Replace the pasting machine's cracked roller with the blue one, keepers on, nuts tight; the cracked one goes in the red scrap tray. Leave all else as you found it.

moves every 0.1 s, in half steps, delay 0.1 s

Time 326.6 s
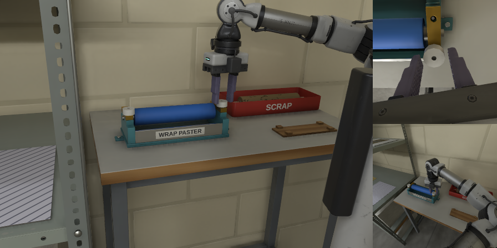C521 R529567467500600500583500557037e618525454

R500500500502390501500e499508502
R500500500502390501500e501494498
R500500500502390501500
R500500500502392501500
R500502500502392501500e501494498
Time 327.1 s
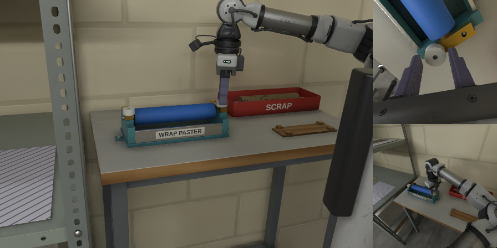C521 R529566466500600500489500599037e618526454

R500500500502390501500
R500498500503390499500
R500502500502390501500e500500500
R500504500502390501500e502486496
R500502500502390501500
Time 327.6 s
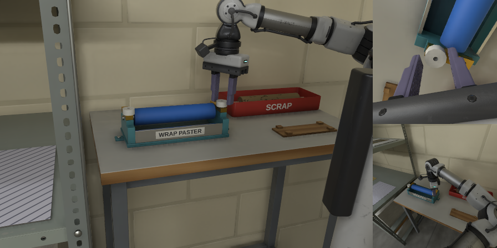C521 R529567467500600500411500546037e618524454

R500500500502390501500e497510503
R500502500503390499500e501494498
R500500500503398499500
R500500500500434500500
hold
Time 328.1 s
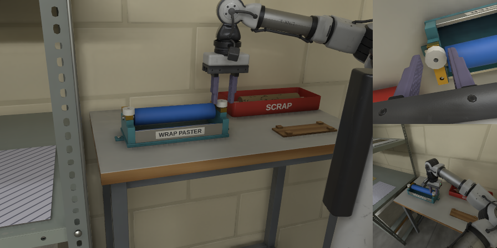C521 R529567466500600500407500462037e618526454

R500500500500496500500
R500500500500500500463
R500500500
hold
hold
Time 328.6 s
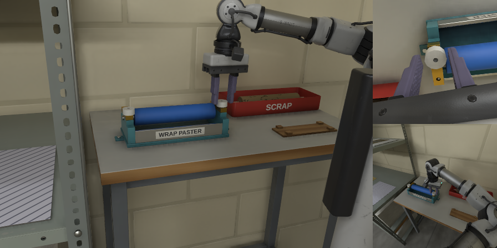C521 R529567467500600500408500460037e618526454

hold
hold
R502500501501508498500
R502500501501544498500
R502500501498584499500
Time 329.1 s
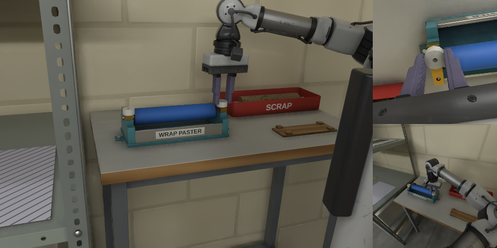C521 R529567466500600500404500472026e618525454

R502500501498606499500
R503500499498610499500
R503500499498610499500
R503500499496610498500
R503502499496612498500
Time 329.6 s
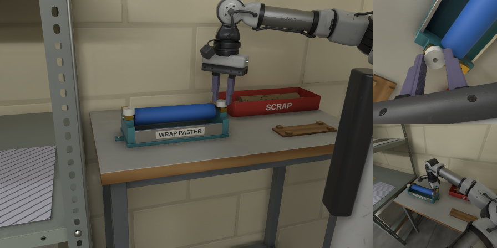C521 R529567467499600501416499554026e619519452

R503502499496612498500
R503502499496610498500e502490496
R505502498496610498500
R503502497496610498500e499504502
R503502497494612498500e499504502
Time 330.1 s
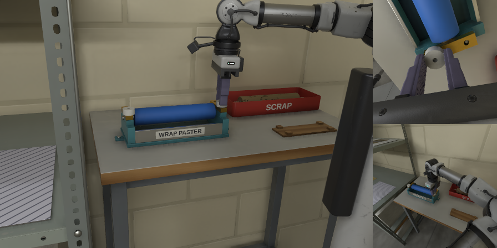C521 R528567467499600502508498600026e619514450

R503502497494612500500
R503502497494610500500e502504501
R503502497496610498500e501506503
R503500497496610498500e500512504
R504500495496612500500e501506503
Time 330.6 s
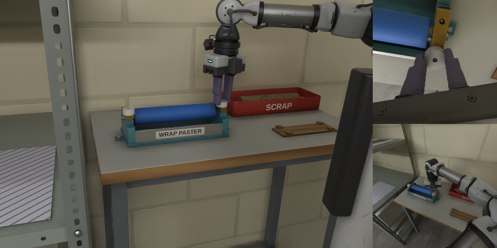C521 R529567467500600501587499549026e618514450

R504502495496612500500
R502500494496610500500e502504501
R502500494496610500500e502506501
R502502496496610500500e503500499
R502500496496610500500e502504501
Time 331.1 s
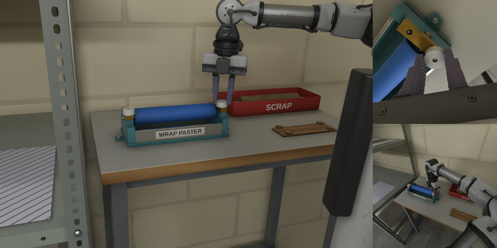C521 R529567467500600501593500463026e619514450

R502500496496610500500
R502502496496604500500e500484494
R502502496498568499500
R502502496498528499500
hold
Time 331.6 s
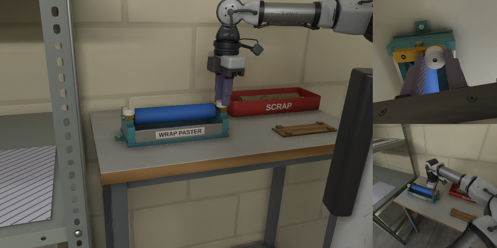C521 R529567467500600501540501408026e619511449

hold
R502502496498500499511
hold
hold
hold
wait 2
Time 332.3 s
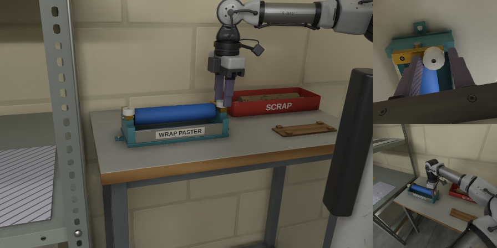C521 R529567467500600501539500408037e619511449

R498498499500492500500
R498498499500456500500
R500498500500416500500
R499498502502394501500
R499498502502392501500
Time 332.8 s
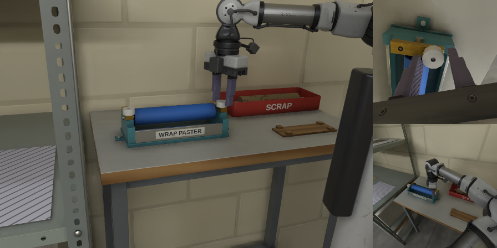C521 R529567467500600500578500438037e619515451

R500498500502392501500e499536513
R500500500502390501500
R500500500502390501500
R500500500503390499500
R500498500502390501500
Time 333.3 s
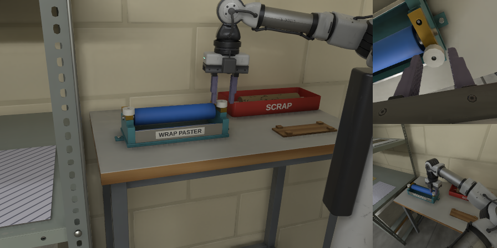C521 R529567466500600500595500530037e618523453

R500500500502390501500e501512503
R500500500502390501500e503498499
R500500500503390499500
R500500500502390501500e499508502
R500500500502392501500e501494498
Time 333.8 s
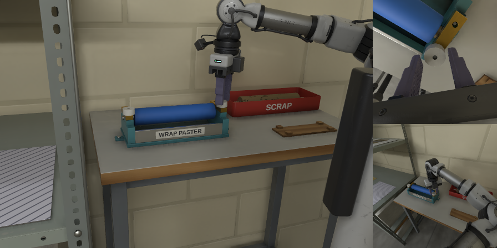C521 R529567466500600500537500593037e618525454

R502500501502392501500
R500498500502390501500
R500502500502390501500e501494498
R500502500503390499500
R500500500503390499500
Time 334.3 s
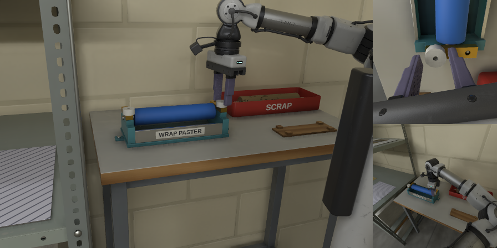C521 R529567467500600500444500583037e618525454

R498502499500390500500e500500500
R500502500500390500500e502486496
R502502501502390501500
R500500500502390501500
R500502500502398501500e501496498
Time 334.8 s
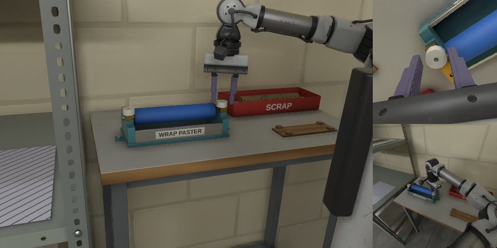C521 R529567467500600500401500489037e618526454

R500500500502434501500
Re502486496
R500500500500496500500
R500502500500500500463
hold
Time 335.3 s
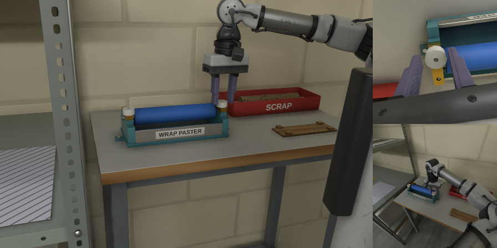C521 R529567467500600500408500460037e618524453

R500500500
hold
hold
hold
R502500501501508498500
